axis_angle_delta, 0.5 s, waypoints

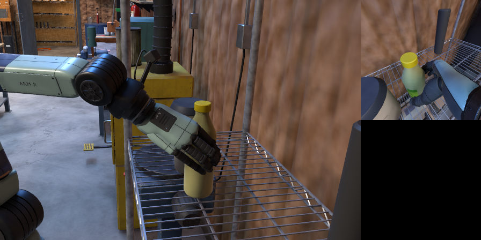R 438 -139 107, 50 39 -77, 62 -79 0, 83, tips 15 -2 124, 21 95 126, 4 96 125, -13 96 122, -28 96 107. Camera 265 -751 404, 21 92 -34, 98 -21 3

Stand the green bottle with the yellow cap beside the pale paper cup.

position: -7.4 -5.8 4.0; gripper: 8.3; thumb: 0.0 0.0 0.0; index: 0.0 0.0 0.0; middle: 0.0 0.0 0.0; ring: 0.0 0.0 0.0; little: 0.0 0.0 0.0
